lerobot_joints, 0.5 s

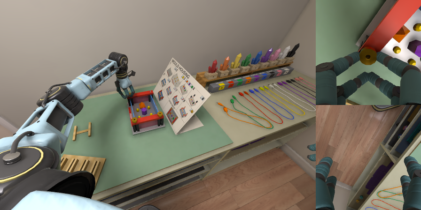R joints -25 119 31 108 116 -85 -46, 432 -339 274, 0 0 -100, 24 97 0, 112, tips 19 -66 131, 19 66 131, -19 66 131, -19 -66 131. L joints 63 53 -53 62 -111 95 -98, 547 458 115, 0 0 -100, -17 -98 0, 21, tips 19 18 130, 19 -19 130, -19 -5 126, -19 5 126. Torso joints 700. Base. Head 27 45. Camera 127 37 602, 63 32 -71, 45 -89 0
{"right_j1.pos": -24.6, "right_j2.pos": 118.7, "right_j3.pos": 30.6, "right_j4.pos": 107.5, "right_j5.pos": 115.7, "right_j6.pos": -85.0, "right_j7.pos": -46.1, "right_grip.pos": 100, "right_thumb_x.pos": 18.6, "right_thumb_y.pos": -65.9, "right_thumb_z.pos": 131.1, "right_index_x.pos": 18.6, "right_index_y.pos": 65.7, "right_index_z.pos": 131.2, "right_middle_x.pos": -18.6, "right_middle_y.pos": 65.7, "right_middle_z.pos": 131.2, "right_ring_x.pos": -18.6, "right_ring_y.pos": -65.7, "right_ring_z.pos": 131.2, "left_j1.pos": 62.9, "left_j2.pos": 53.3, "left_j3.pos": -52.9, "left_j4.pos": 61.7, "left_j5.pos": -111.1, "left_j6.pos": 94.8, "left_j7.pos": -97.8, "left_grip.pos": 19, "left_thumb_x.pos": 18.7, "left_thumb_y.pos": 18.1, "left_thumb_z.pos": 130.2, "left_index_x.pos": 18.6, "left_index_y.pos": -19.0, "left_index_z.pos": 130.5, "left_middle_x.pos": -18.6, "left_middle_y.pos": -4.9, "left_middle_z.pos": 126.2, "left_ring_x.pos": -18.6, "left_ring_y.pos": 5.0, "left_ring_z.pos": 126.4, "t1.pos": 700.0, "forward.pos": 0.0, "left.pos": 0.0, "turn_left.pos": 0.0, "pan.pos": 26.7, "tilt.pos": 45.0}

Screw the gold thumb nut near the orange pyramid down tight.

{"right_j1.pos": -24.5, "right_j2.pos": 118.7, "right_j3.pos": 30.6, "right_j4.pos": 107.6, "right_j5.pos": 115.7, "right_j6.pos": -85.1, "right_j7.pos": -46.1, "right_grip.pos": 100, "right_thumb_x.pos": 18.6, "right_thumb_y.pos": -65.8, "right_thumb_z.pos": 131.2, "right_index_x.pos": 18.6, "right_index_y.pos": 65.7, "right_index_z.pos": 131.2, "right_middle_x.pos": -18.6, "right_middle_y.pos": 65.7, "right_middle_z.pos": 131.2, "right_ring_x.pos": -18.6, "right_ring_y.pos": -65.7, "right_ring_z.pos": 131.2, "left_j1.pos": 64.9, "left_j2.pos": 53.2, "left_j3.pos": -55.0, "left_j4.pos": 59.0, "left_j5.pos": -110.3, "left_j6.pos": 94.2, "left_j7.pos": -124.3, "left_grip.pos": 5, "left_thumb_x.pos": 18.7, "left_thumb_y.pos": -8.0, "left_thumb_z.pos": 117.6, "left_index_x.pos": 19.6, "left_index_y.pos": 19.0, "left_index_z.pos": 108.4, "left_middle_x.pos": -18.6, "left_middle_y.pos": 18.3, "left_middle_z.pos": 109.6, "left_ring_x.pos": -18.6, "left_ring_y.pos": -18.6, "left_ring_z.pos": 109.8, "t1.pos": 700.0, "forward.pos": 0.1, "left.pos": -0.1, "turn_left.pos": 0.0, "pan.pos": 26.7, "tilt.pos": 45.0}
